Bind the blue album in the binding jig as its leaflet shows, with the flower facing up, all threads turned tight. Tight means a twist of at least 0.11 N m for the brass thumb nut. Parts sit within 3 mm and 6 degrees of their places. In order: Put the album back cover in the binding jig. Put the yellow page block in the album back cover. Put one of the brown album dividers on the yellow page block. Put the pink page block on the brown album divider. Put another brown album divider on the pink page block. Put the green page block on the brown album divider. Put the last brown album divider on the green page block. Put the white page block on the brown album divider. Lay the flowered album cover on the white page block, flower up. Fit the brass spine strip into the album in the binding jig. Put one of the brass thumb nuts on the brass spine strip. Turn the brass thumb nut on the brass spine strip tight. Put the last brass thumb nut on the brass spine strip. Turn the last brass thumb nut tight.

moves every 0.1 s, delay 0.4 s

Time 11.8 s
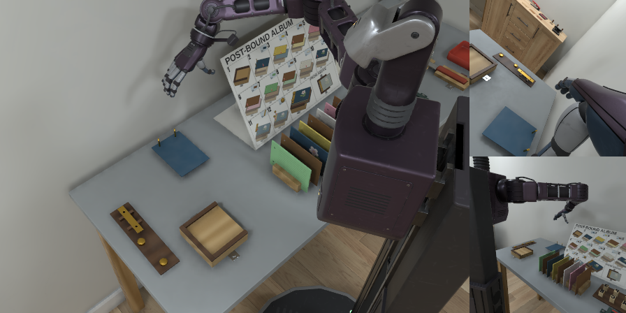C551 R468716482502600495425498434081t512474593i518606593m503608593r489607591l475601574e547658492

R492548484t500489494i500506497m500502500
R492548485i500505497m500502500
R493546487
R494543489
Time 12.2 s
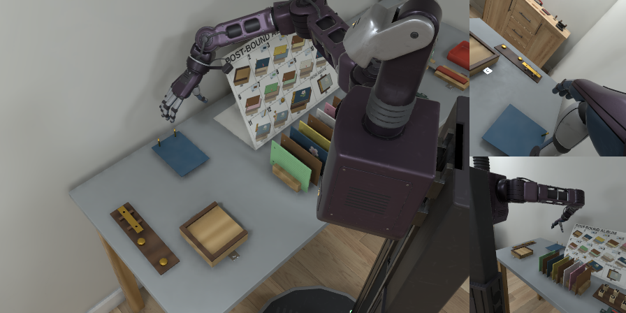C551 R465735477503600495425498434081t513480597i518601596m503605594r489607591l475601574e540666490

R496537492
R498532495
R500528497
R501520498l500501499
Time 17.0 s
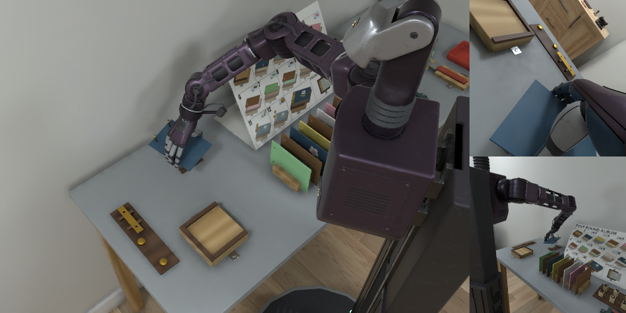C551 R466753463503598520447519417081t513481599i518596601m503595603r489596599l476587586e529669484

R526486485501486499500
R528488485499485498500
R530490484497483498500
R530492484495481497500
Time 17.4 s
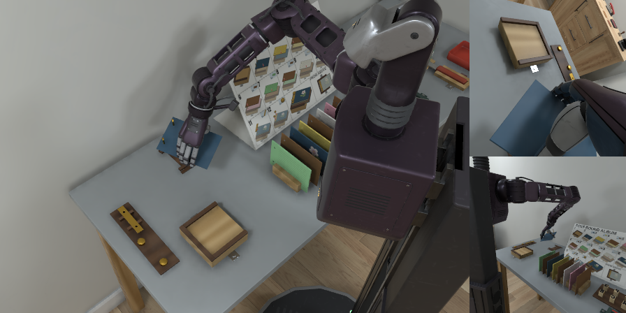C551 R475744457498596529466526410081t513481599i518596601m503595603r489596599l476587586e532659487

R529494485494481496500
R526496487494481495500
R523497488494481495500t498503501m501497501r501497501
R520497489494481495500
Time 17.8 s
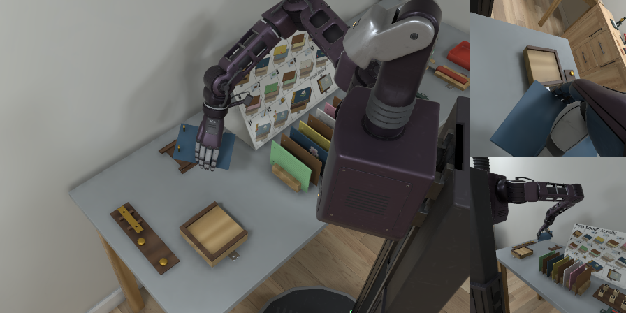C551 R487740450493597524489523403081t513481599i518596601m503595603r489596599l476587586e539658490

R518498490494482495500
R517498490495482494500
R515498490495481494500
R513498491495482494500
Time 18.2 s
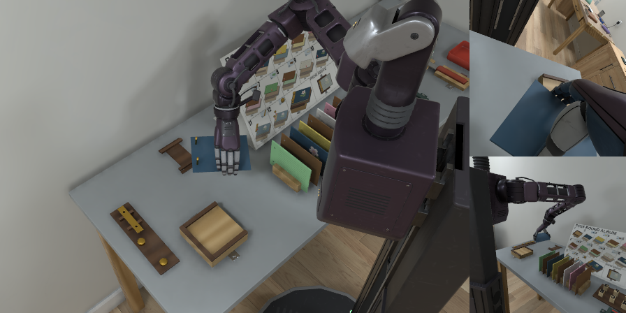C551 R498738445495599513520514403081t512481599i518596601m504595603r490595599l476587586e541659491

R512498492495483494500e489500496
R510498493496485495500
R507498494498488497500
R504499495499492498500t499503501i499495502m499497501r500496502
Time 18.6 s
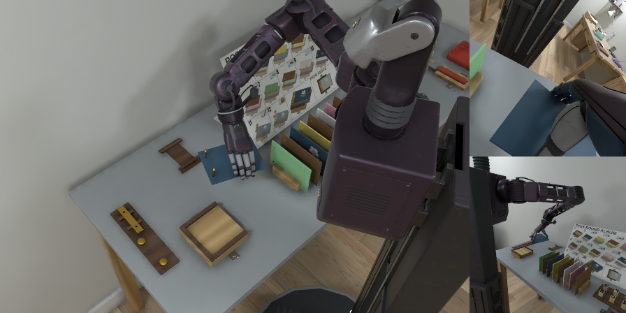C551 R503738442500600506543505410081t512481599i518596601m504595603r490595599l476587586e539660490

R502499497499496499500
hold
Rt499503501r500495502
hold
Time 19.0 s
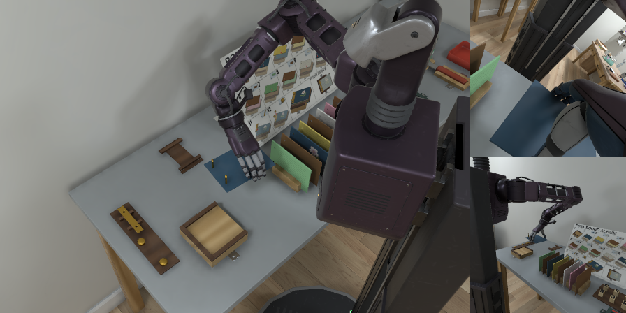C551 R507737439504600502559499419081t512481599i518596601m504595603r490595599l476587586e535660488

hold
hold
R501500499
hold
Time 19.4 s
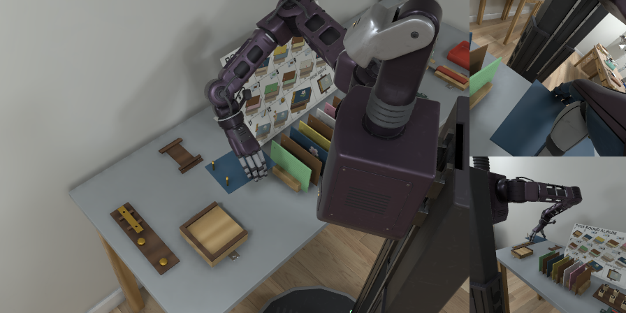C551 R507737439505600501560498420081t513481599i517596601m503594603r489595600l476587586e534661488

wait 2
B500504503
Rt497503501i501495502m501498500r500495502 B501517513
B502532524
B502541531
R497499493 B502539529
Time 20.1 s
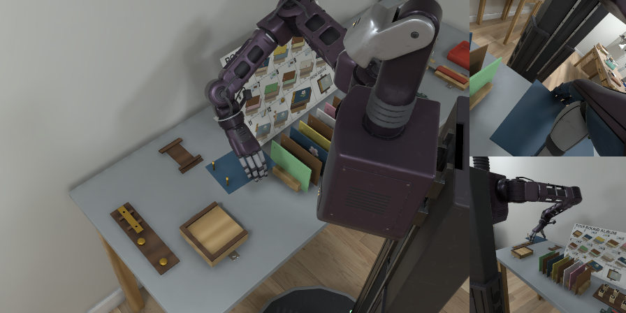C551 R507737439505600501560498420081t513481599i517596601m503594603r489595600l476587586e534661488

B502528521
Rr501494502
hold
hold
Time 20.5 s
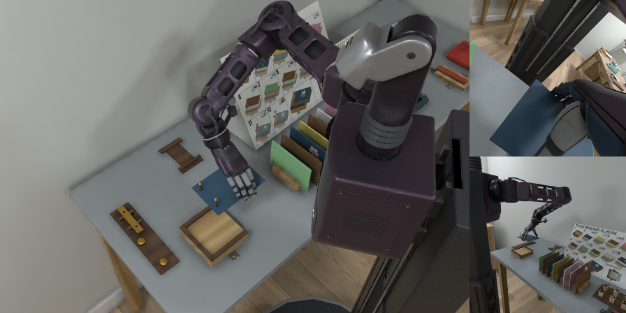C551 R496737418505600502566498425081t513480598i518596601m504594603r489594601l476587586e519661470

hold
hold
hold
hold
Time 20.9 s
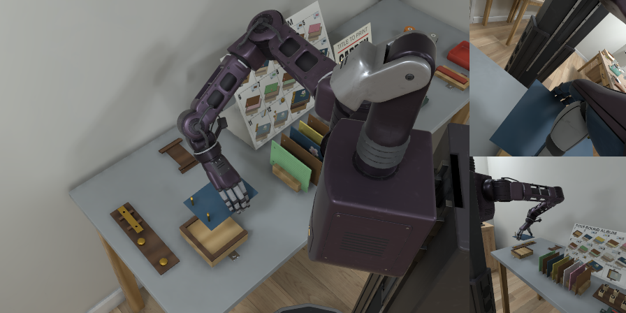C551 R495738417505600501567498426081t513480598i518595601m504594603r490594601l476587586e517661467

hold
hold
hold
R504510502501500502500
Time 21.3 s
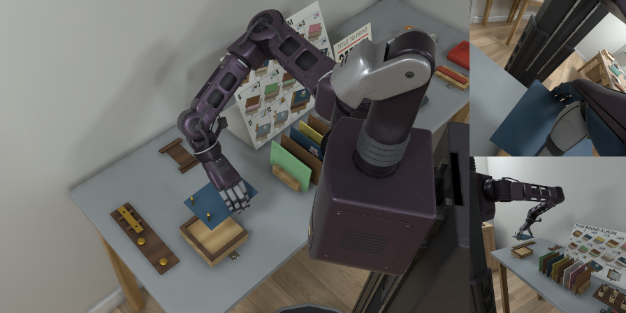C551 R494737415505600502567498426081t513480598i518595601m504594603r490594601l476587586e517661467

R508523506501500504500
R512534510501500507500
R513540512501499508500
R512540510501499507500
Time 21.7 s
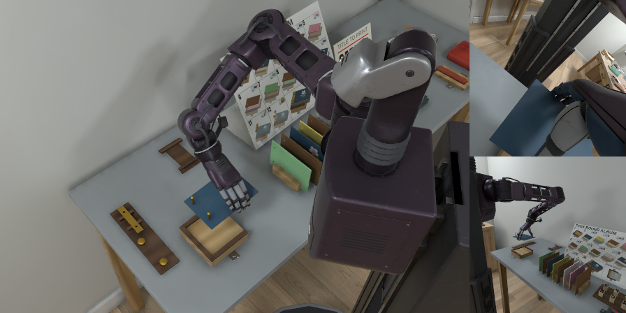C551 R495739416504600502567499426081t513480598i518595601m504594603r490594601l476587586e518661467

R508536507501500505500
R504530503
R502525500501500501500
R501517499
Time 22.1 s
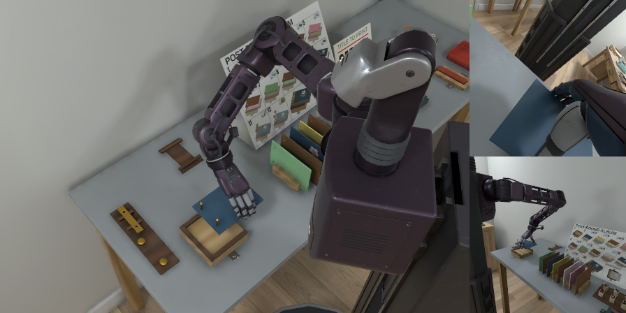C551 R499755421494600503567506426081t513480598i518595601m504594603r490594601l476587586e522668468

R501511499t499504501
R501506498
R502504497
R502503497498500498500
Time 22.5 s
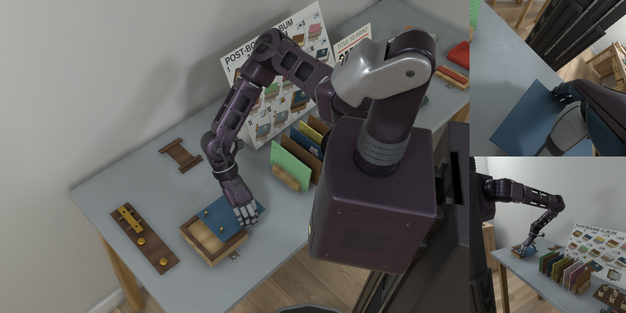C551 R501766422492600504567508426081t513480598i518595601m504594603r490594601l476587586e520674467

R501503499496500497500
R500504499495500495500
R500504499495500495500t500503501i500496501r500496501
Rt499501500i500499500m500499500r500499500
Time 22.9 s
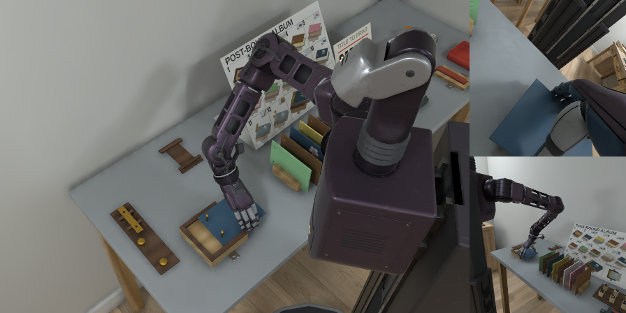C551 R501768421493600503567507426081t514481599i518596601m504594603r490594601l476587586e520675466

Rt500499499i500501499m500501499r500501499l500501499
R500500499500500500500t498497498i500503498m500504498r500503498l500503498
Rt501494497i500505497m500505497r500505497l500506496
Rt495493495i500508495m500509494r500509494l500509493
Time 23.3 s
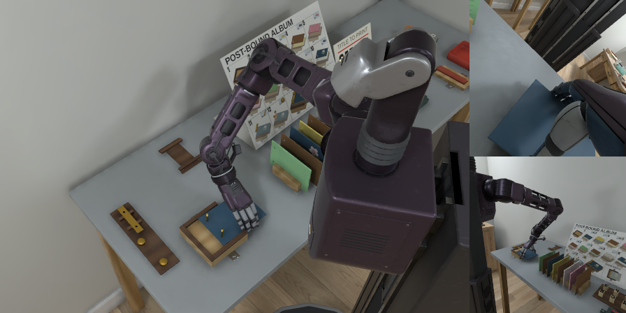C551 R501769421499600497567498426081t516481599i518596600m504594603r490595600l476587586e519678465

Rt498496497i500505497m500506496r500508494l500508493
Rt498500499m500504497r500505496l500507494
R501499499t500504503i500491506m500493505r500491505l500494505
R501493501500499500500t500511507i500486509m500487508r500487508l500490508
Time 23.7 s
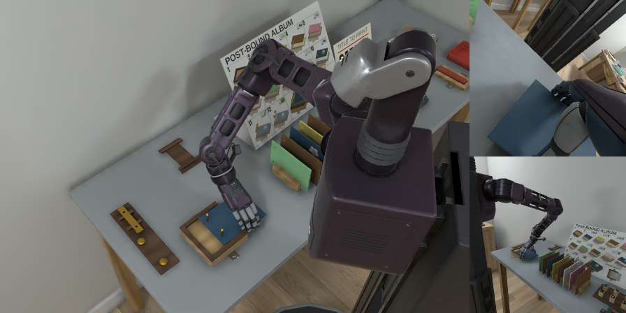C551 R501769421499600497567498426081t515475595i518601597m504600599r490600597l476593582e519678465

R503488503501498500500t500511506i500485508m500487507r500487508
R507489507501495499500t500510505i500489504m500487504r500488504l501490506
R512493512502493498500t500501501i500497501m500500499r500494502l501497502e503491504
R514496514502491498500t500499499i500498501m499500500r500495500l500497502
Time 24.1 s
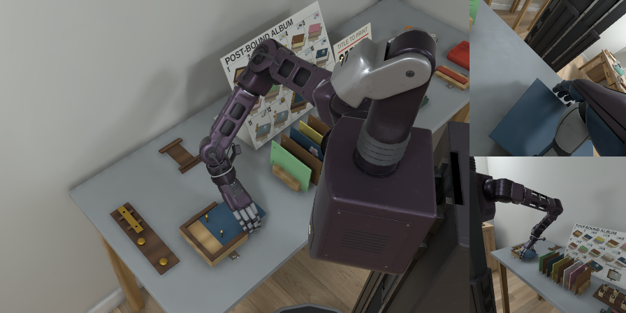C551 R501769422499600497567498426081t513477597i518597600m504598601r490597598l476592583e520678465

R514496514502491499500t500496498i500494501m500494500r500496500l500501500
R514496514502491498500t500510504i500492501m500490501r500496500l500497502e513500506
R514496514503491498500m500493501r500496500l500497502
R514497514503491498500t500511504m500497501
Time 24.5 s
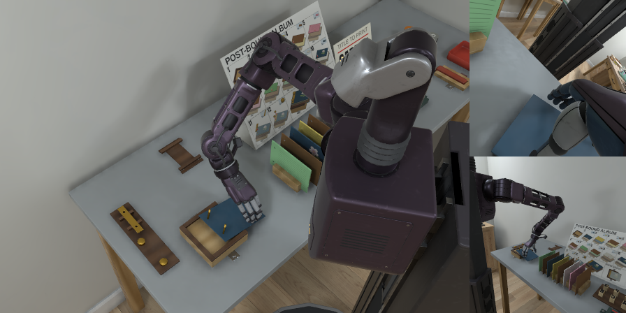C551 R505765426501600499574498433081t513484600i518589604m503591604r490587602l477585587e521674467

R512498512502492499500t500509501
R508503508501494499500t500499500i500497501m500498500
R505508504501497499500t500502500i499500500m500499500
R502511501t500502500
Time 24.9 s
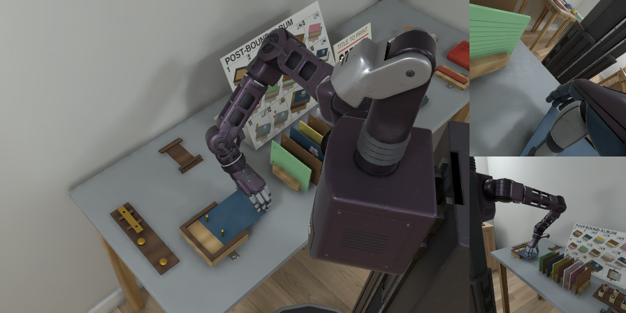C551 R511764433503600502582499443076t512493604i518581605m503582605r490582602l477582589e525673469

R500511499i500501500
R500508498
hold
hold
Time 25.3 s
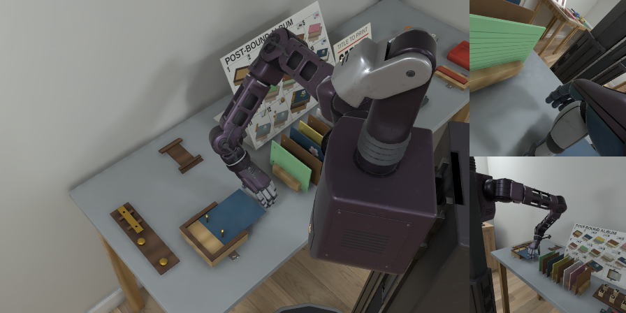C551 R514766435504600504585498447071t513496604i517580605m503580605r490581602l477581590e526674469

R500499499
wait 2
R495499495
R490499491
R488500488
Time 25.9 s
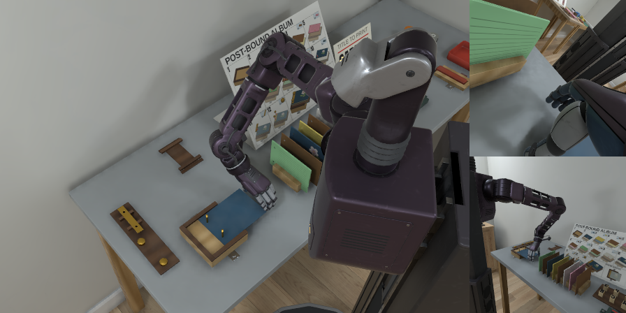C551 R514768435504600504585498447070t513498604i518580606m503580605r490581602l477581590e525676468

R488500488
R488500488
R489499489
R492500491
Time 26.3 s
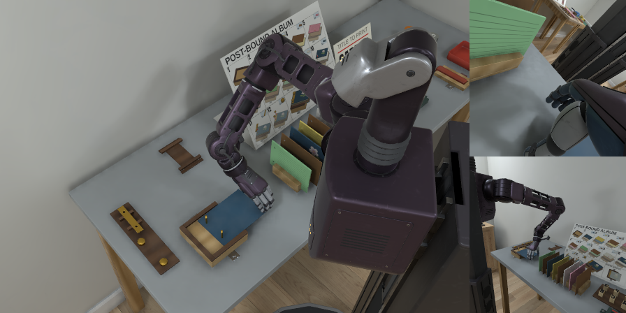C551 R510768432504600504585498447070t513498604i518580606m503580605r490581602l477581590e522676467

R494500494
R496500495
R496499495
hold
